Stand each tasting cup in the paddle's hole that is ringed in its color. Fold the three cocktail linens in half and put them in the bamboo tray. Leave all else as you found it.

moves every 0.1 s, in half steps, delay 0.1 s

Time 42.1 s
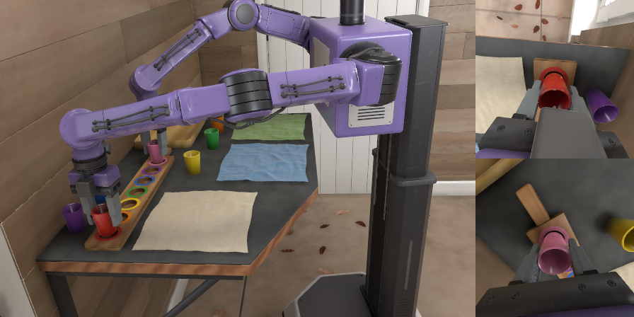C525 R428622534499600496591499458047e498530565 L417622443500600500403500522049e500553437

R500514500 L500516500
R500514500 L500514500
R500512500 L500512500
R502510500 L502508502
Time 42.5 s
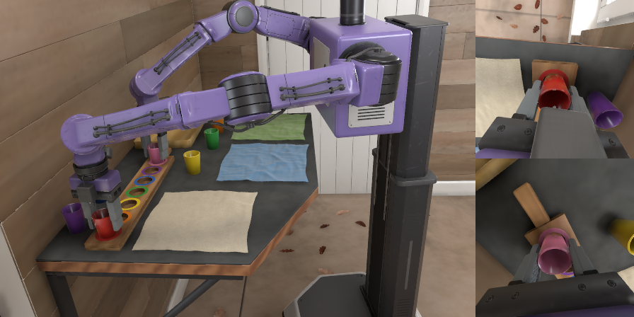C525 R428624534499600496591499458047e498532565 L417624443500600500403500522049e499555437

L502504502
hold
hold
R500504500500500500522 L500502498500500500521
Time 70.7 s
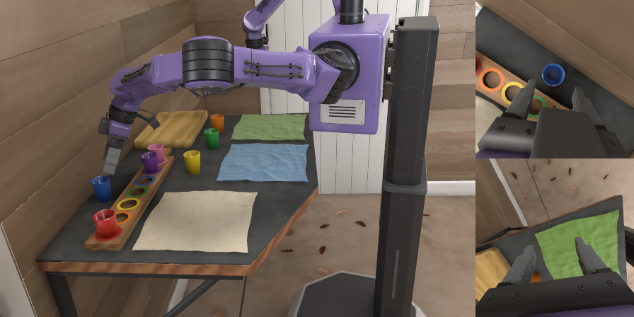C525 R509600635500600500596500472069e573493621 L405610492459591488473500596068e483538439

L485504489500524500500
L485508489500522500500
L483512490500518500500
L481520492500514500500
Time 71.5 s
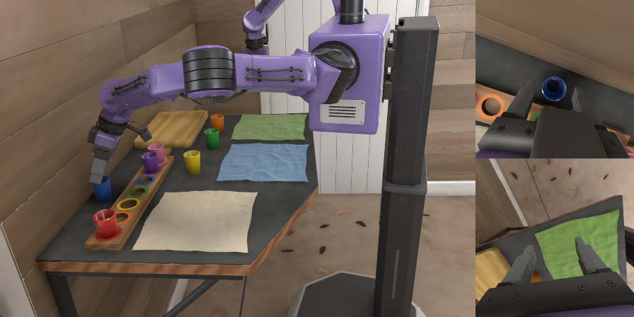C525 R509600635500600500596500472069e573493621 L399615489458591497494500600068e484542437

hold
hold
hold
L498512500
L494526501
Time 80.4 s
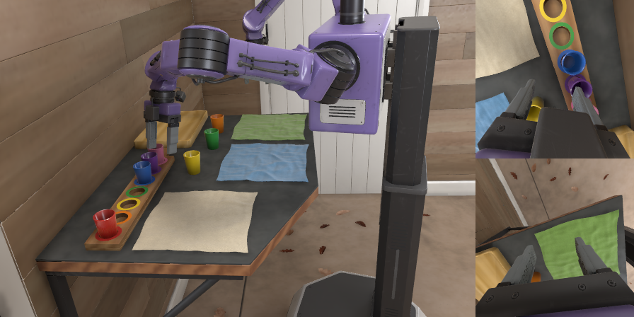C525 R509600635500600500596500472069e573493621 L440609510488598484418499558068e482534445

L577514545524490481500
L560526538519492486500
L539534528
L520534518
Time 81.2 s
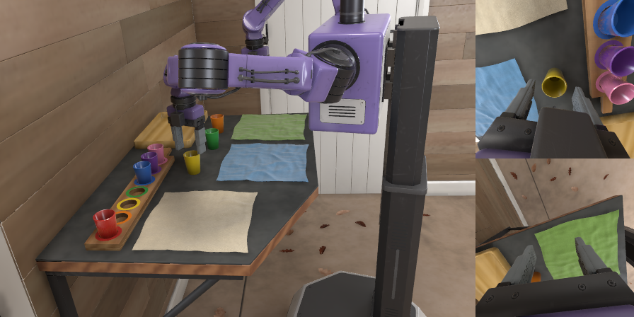C525 R509600635500600500596500472069e573493621 L457615520500600500414500551068e481541443

hold
L500508500
L500520500
L500532498
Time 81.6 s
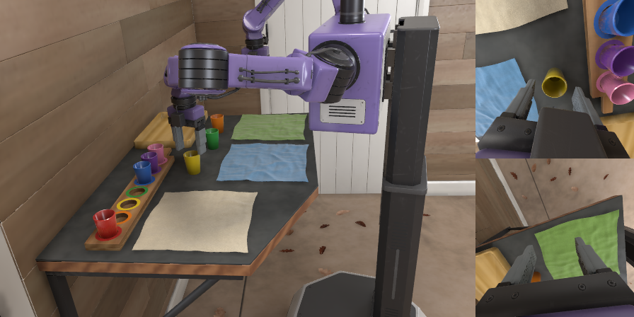C525 R509600635500600500596500472069e573493621 L457616521500600500414500552068e481541443

L500540498502498500500
L498544500
L500546500
L500538500
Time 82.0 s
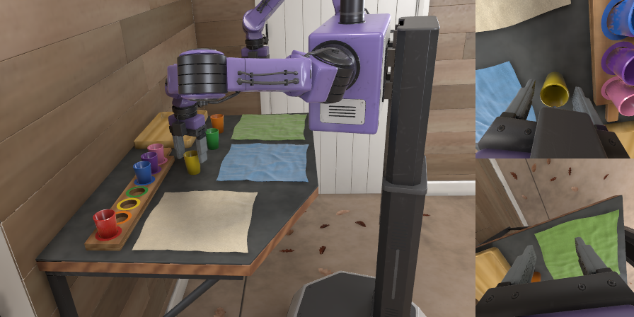C525 R509600635500600500596500472069e573493621 L457622520500600500414500551068e480544443

L500528500
L500514500
hold
hold
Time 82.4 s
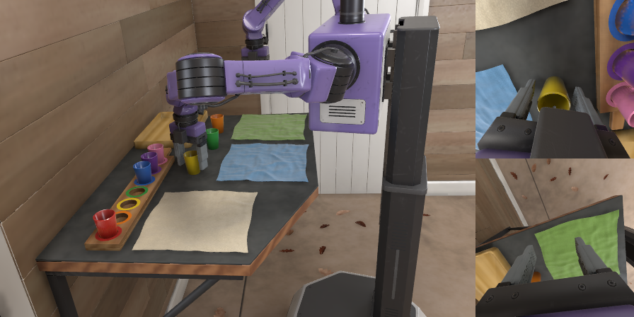C525 R509600635500600500596500472069e573493621 L457628520500600501414500551068e479546444

hold
L500500500500500500496
hold
L500500500500500500496
hold
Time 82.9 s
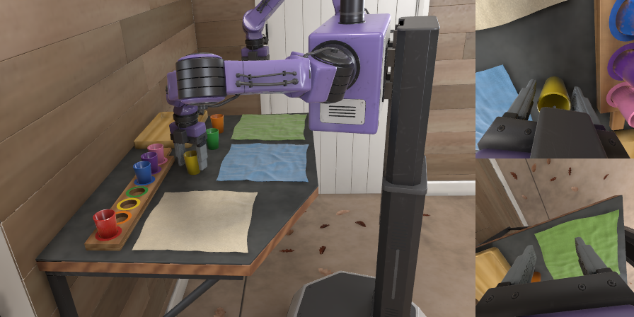C525 R509600635500600500596500472069e573493621 L457628520500600501414500551064e479546444

L500500500500500500496
hold
L500500500500500500496
hold
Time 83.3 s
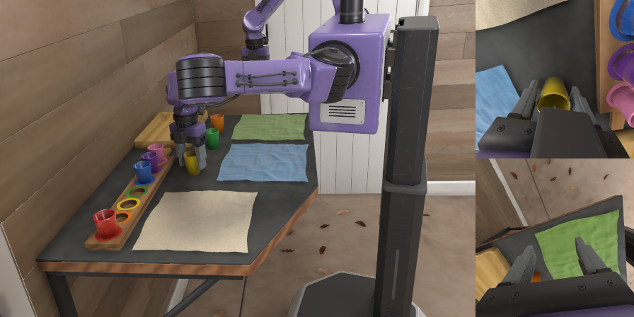C525 R509600635500600500596500472069e573493621 L457628520500600501414500551057e479546444

L500500500500500500496
hold
L500500500500500500496
hold
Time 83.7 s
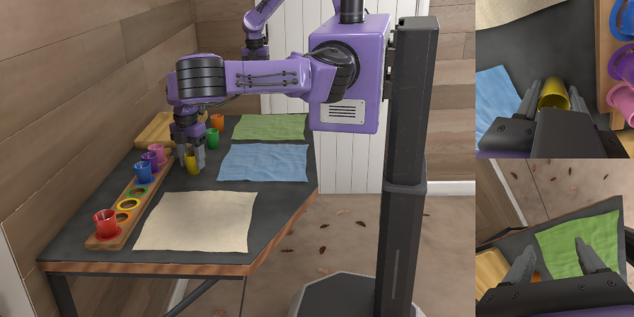C525 R509600635500600500596500472069e573493621 L457628520500600501414500551049e479546444

L500500500500500500496
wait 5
L500482500
L500462500
L500436500
L502420498498500500500
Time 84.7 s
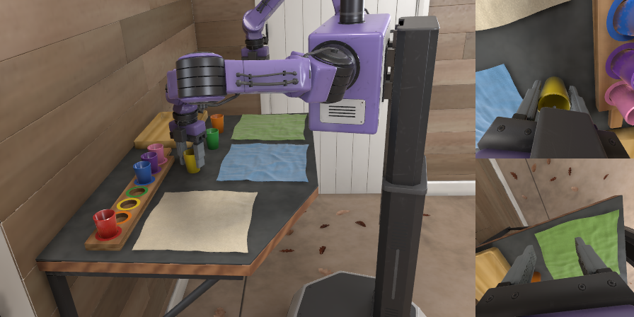C525 R509600635500600500596500472069e573493621 L456625520500600501414500551048e480545443

L493414491
L484420478
L468444457
L456470438500498500500
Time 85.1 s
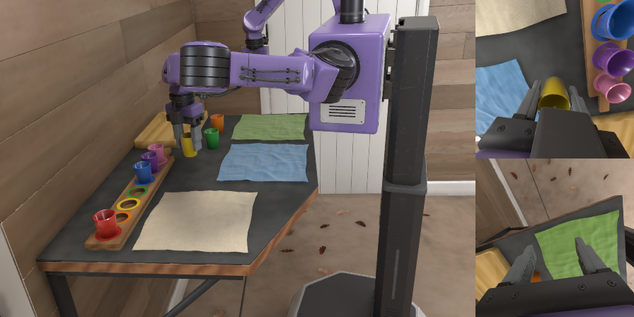C525 R509600635500600500596500472069e573493621 L455611519500600500414500551048e482539441

L446490427
L444498423498496500500
L444500425
L444500425498496500500
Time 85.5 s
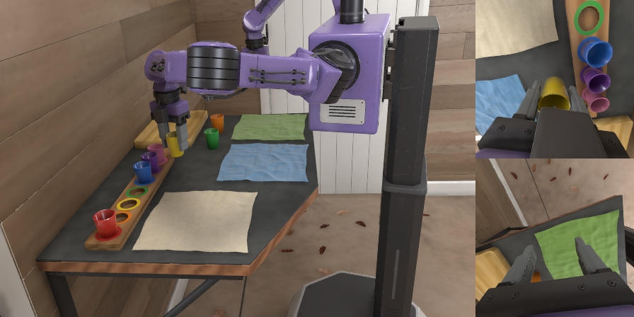C525 R509600635500600500596500472069e573493621 L447608508500600500413500550048e486539434

L444500425e517516472
L444500425500496500500
L444500425
L444500425500496500500
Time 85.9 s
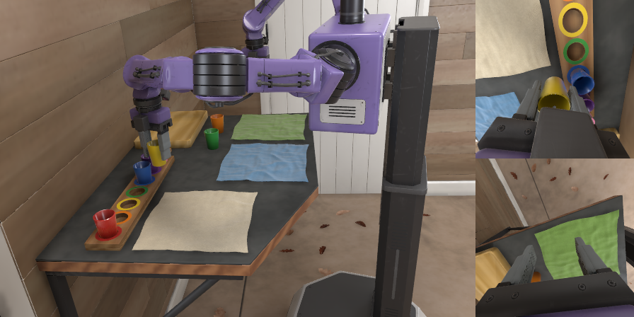C525 R509600635500600500596500472069e573493621 L437608495500600500412500548048e489541430

L444500425
L446500425498496502500
L449512429
L453524436
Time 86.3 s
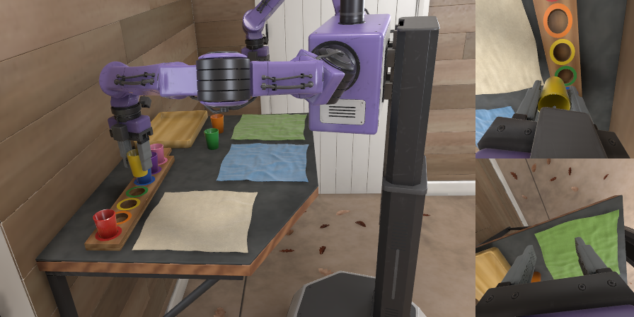C525 R509600635500600500596500472069e573493621 L427608481500600500411500546048e491542427

L467546455500498500500
L481560476
L493560493
L500546500
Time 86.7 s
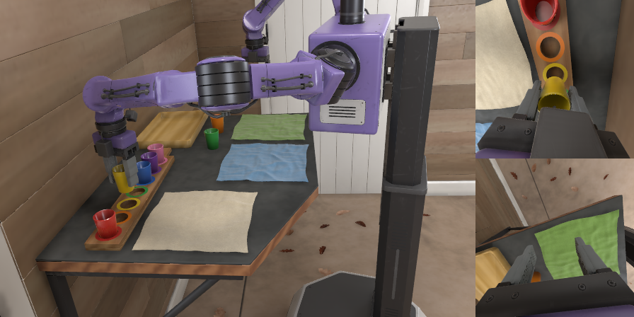C525 R509600635500600500596500472069e573493621 L421614472500600500411500545048e490545428

L502526502
hold
hold
hold
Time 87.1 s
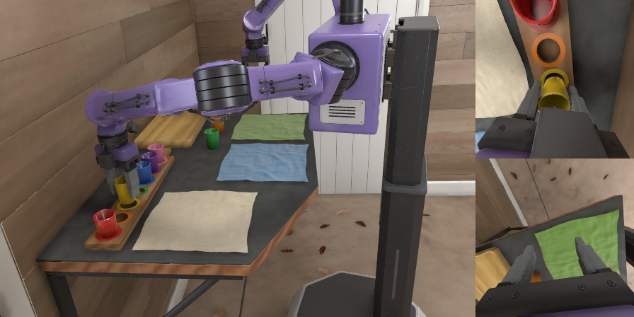C525 R509600635500600500596500472069e573493621 L421621472500600500411500545048e489546428

L500502500
L500504500
L500508500
L500510500
L500512500
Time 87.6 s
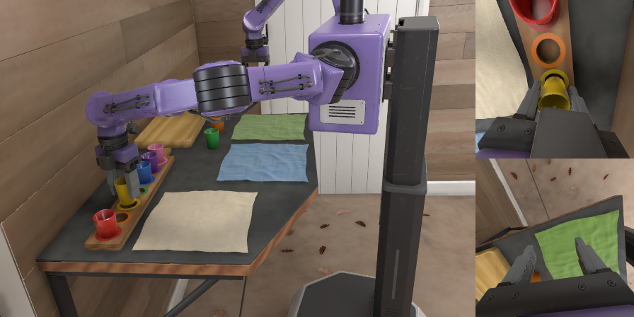C525 R509600635500600500596500472069e573493621 L421621472500600500411500545048e489547428

L500512500
L500512500
L500512500
L500512498
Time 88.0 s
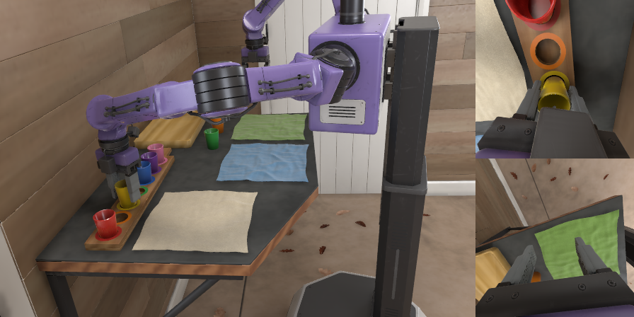C525 R509600635500600500596500472069e573493621 L421624472500600500411500545048e489547428

L500508498
L500504500
hold
hold
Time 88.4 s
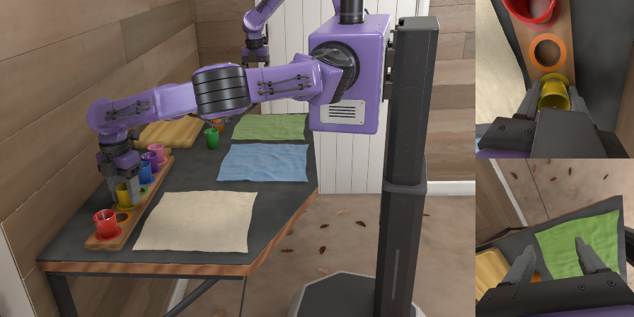C525 R509600635500600500596500472069e573493621 L421625472500600500411500545048e489548428

hold
L500500500500500500520
hold
hold
hold
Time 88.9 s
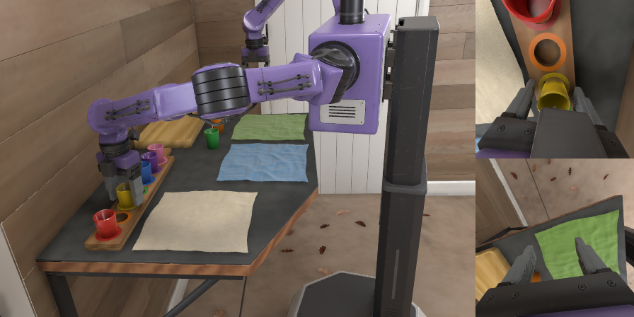C525 R509600635500600500596500472069e573493621 L421625472500600500411500545068e489548429

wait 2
L500480500
L500460500
L500432500
L505418506
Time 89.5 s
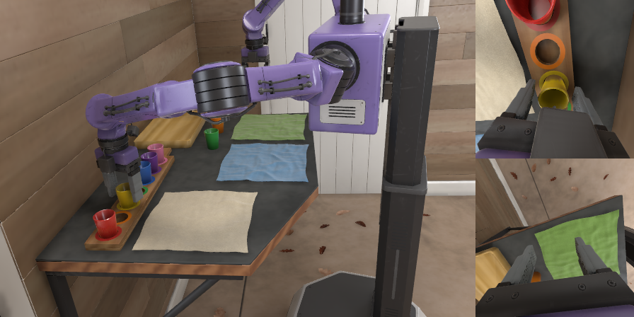C525 R509600635500600500596500472069e573493621 L420623472500600500411500545068e489547428

L515426527500502500500
L529448553500504500500
L540474574500508500500
L543490586500508500500
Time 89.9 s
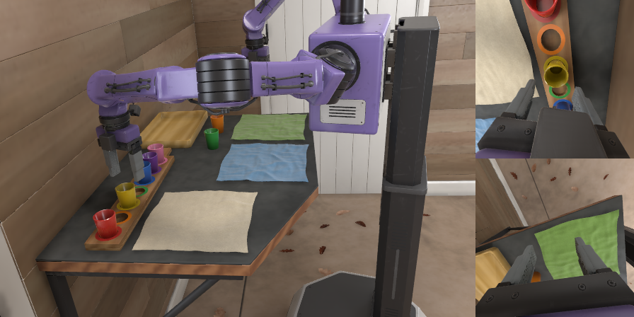C525 R509600635500600500596500472069e573493621 L423610476500600500411500546068e490543428

L545498590500508500500
L547500590500508498500e481496526
L547500590500508498500
L547500590500508500500
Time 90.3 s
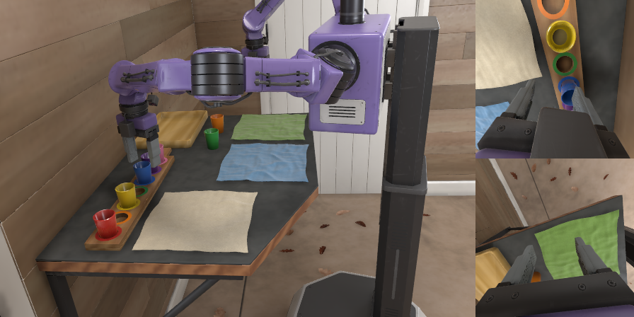C525 R509600635500600500596500472069e573493621 L430609491499600500414500550068e488541431

L545500590500506500500
L547500590502506500500
L547500590502508500500
L547500590502508500500
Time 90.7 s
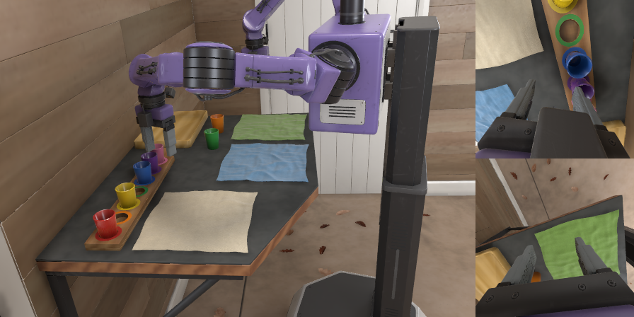C525 R509600635500600500596500472069e573493621 L440609509500600499416500554068e484540438

L545500590500508500500
L547500590500508500500
L547500590500508500500
L547500590502508500500
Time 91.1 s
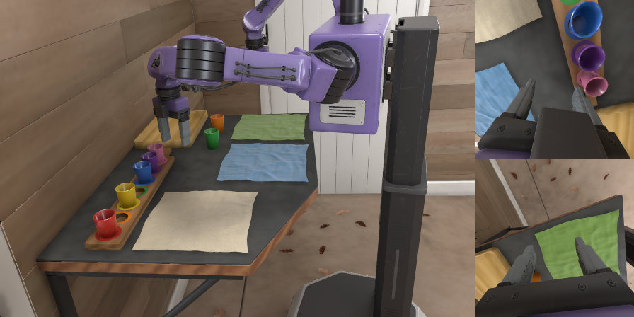C525 R509600635500600500596500472069e573493621 L448609525500600499419500558068e479538447

L545500590502508500500
L545498590502508500500
L547500590500506500500
L547500590500506500500
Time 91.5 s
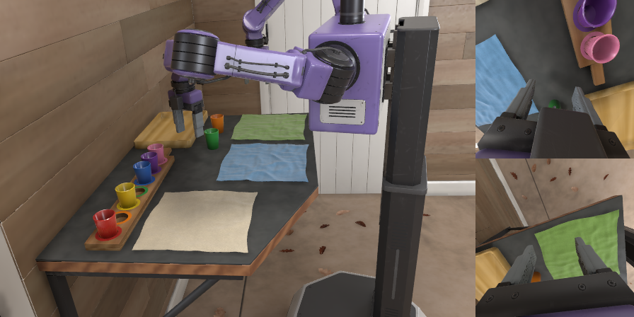C525 R509600635500600500596500472069e573493621 L455609538500600500421500562068e476537459

L547500590500508500500
L545500588502508500500
L540510578502506500500
L535522565502504500500
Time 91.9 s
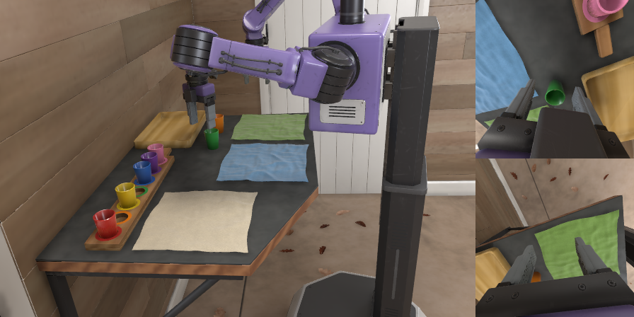C525 R509600635500600500596500472069e573493621 L463609554500600499424500565068e474536473

L523532546
L515534527
L505524512
hold
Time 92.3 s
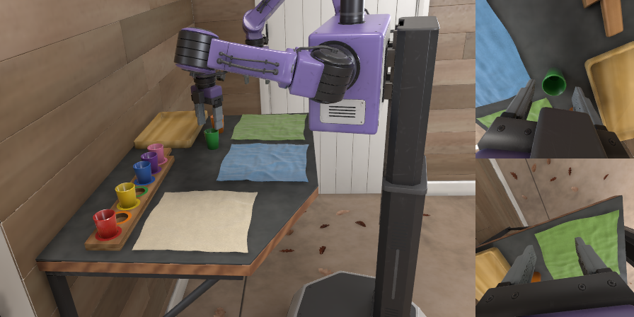C525 R509600635500600500596500472069e573493621 L468614564500600500425500566068e474539482

hold
hold
L500508498e498510496
L500520498e496518498
L500534498
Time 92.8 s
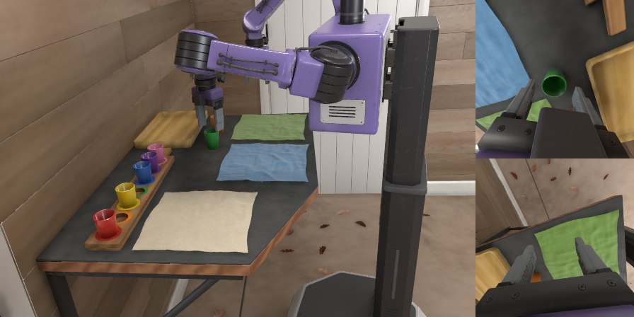C525 R509600635500600500596500472069e573493621 L468615564500600500425500566068e474540483

L500540500500502500500
L498546500
L500546500
L500538498
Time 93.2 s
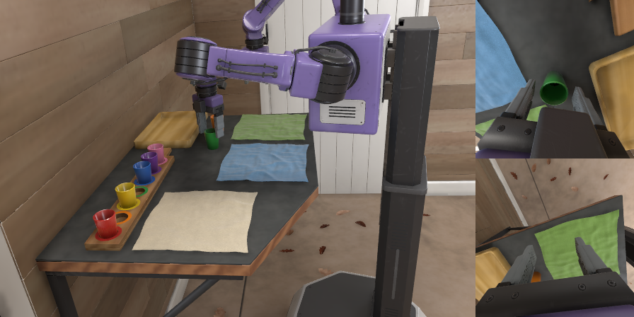C525 R509600635500600500596500472069e573493621 L468622564500600500426500567068e473544483

L500526498
L500514498
L500506500
hold
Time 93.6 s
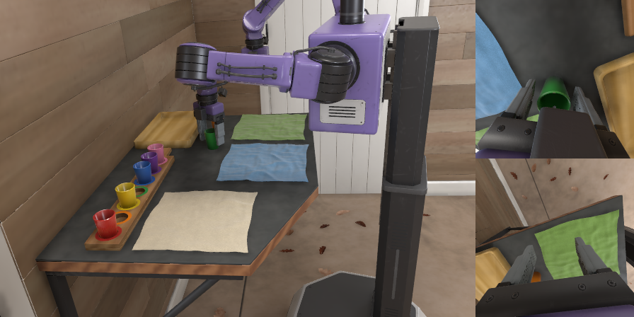C525 R509600635500600500596500472069e573493621 L468628564500600500426500567068e473547484

hold
hold
L500500500500500500496
hold
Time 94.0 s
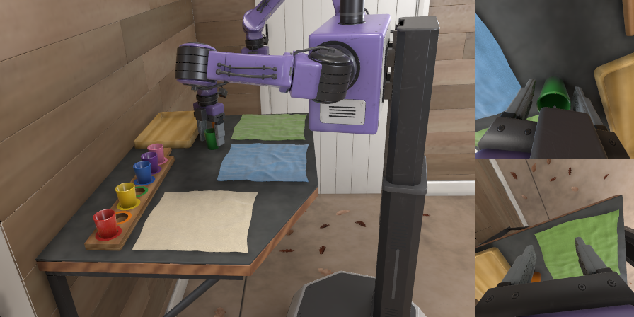C525 R509600635500600500596500472069e573493621 L468628564500600500426500567066e473547484

L500500500500500500496
hold
L500500500500500500496
hold
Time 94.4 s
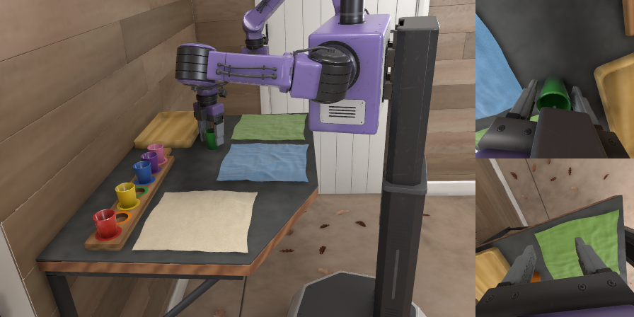C525 R509600635500600500596500472069e573493621 L468628564500600500426500567056e473547484

L500498500500500500496
hold
L500498500500500500496
hold
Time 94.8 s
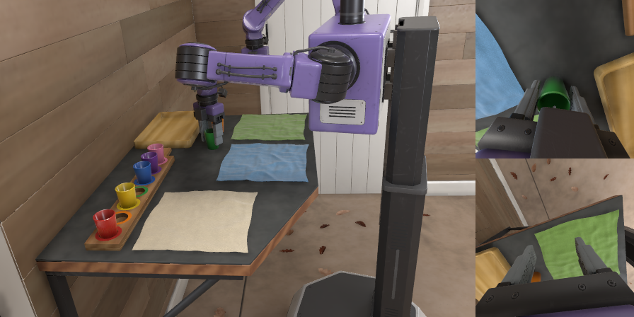C525 R509600635500600500596500472069e573493621 L468628564500600500426500567048e473547484

L500500498500500500496
hold
L500500498500500500496
L500500500
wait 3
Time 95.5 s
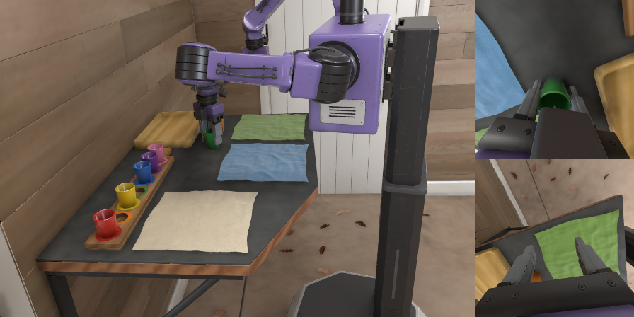C525 R509600635500600500596500472069e573493621 L468628564500600500426500567047e473547484

hold
L500484500
L500462500
L500436500
L500418500
L500408496
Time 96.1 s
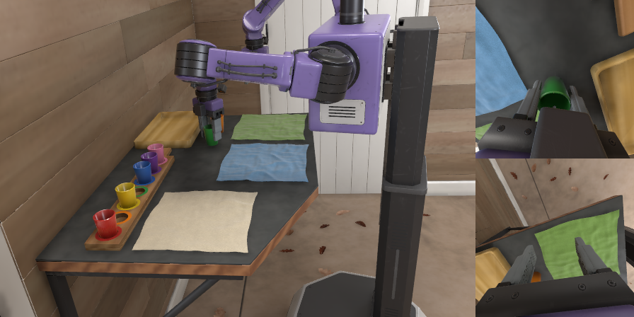C525 R509600635500600500596500472069e573493621 L468622564500600500426500567047e473544483

L495410488500498498500
L483430468500494498500
L466454445500492498500
L456478426500490500500
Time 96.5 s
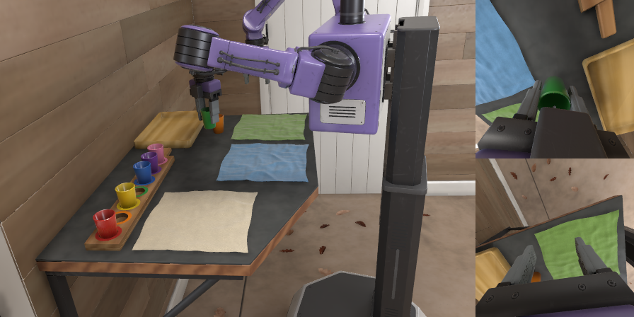C525 R509600635500600500596500472069e573493621 L467609563500600500425500567047e474537479

L452492418500490500500
L452500418500488500500
L452500418498488500500
L452500418498488500500
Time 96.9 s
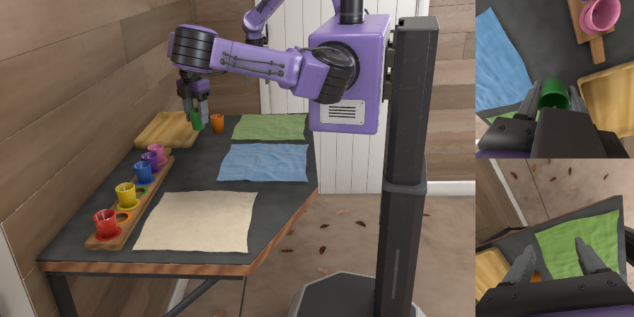C525 R509600635500600500596500472069e573493621 L459605549500600501421500561047e475535467

L452500418498490500500
L452500418500490500500
L452498418500490500500
L452500418500490500500
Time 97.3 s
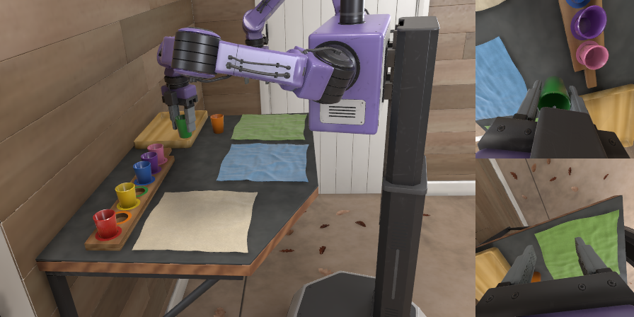C525 R509600635500600500596500472069e573493621 L450605534500600500417500556047e477536456

L452500418500488500500
L452500418498488500500
L452498418498488500500
L452500418498490500500
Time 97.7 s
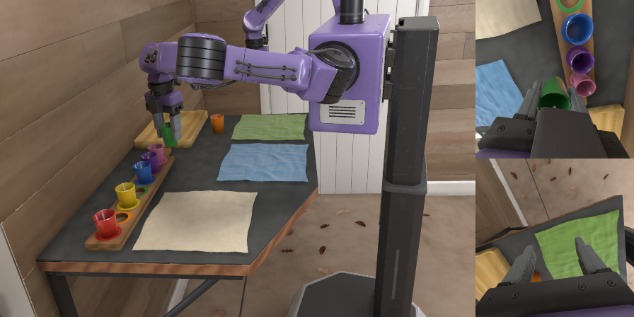C525 R509600635500600500596500472069e573493621 L443605522500600501414500551047e480537446

L452500418500490500500
L452500418500490500500
L452498418500490500500
L452500418498488500500
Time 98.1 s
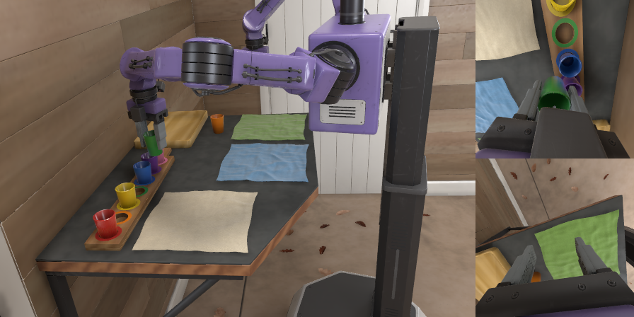C525 R509600635500600500596500472069e573493621 L433605506501600501411500545047e483538439

L452504422498488502500
L459522432500490502500
L468544445500494500500
L480564466500496500500
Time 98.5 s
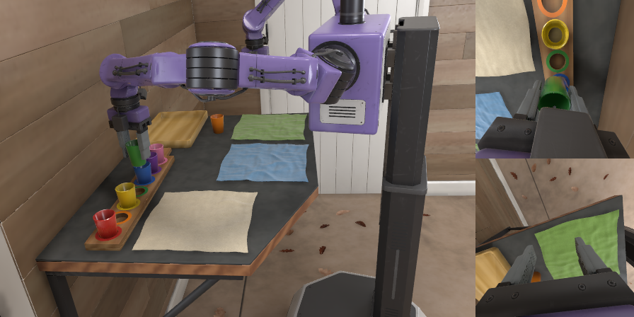C525 R509600635500600500596500472069e573493621 L425606492500600500408500539047e486540435

L490572485
L498562498
L500548502
L502526502
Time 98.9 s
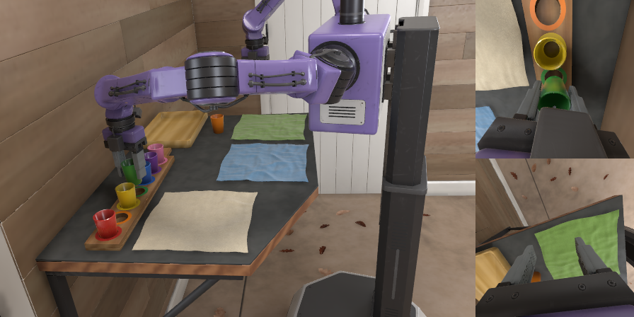C525 R509600635500600500596500472069e573493621 L422617488500600500407500537047e485544435

L502512500
hold
hold
hold
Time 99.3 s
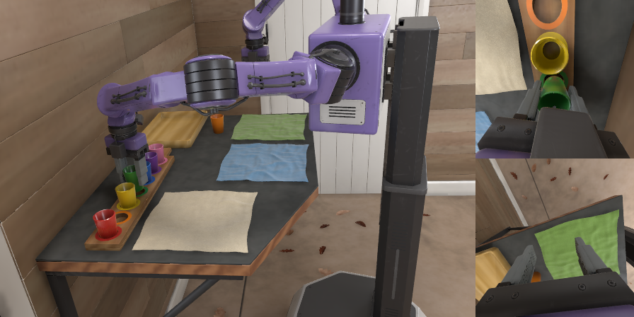C525 R509600635500600500596500472069e573493621 L422621488500600500407500537047e484545435

L500500500
L502504500
L502506500e500508498
L502510500e500508498
L500510500e498510500
L500512500
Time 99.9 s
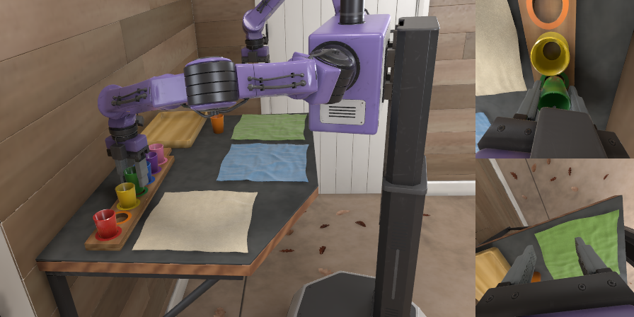C525 R509600635500600500596500472069e573493621 L423622488500600500407500537047e484546435

L500512500
L500512500
L500510500
L500508500
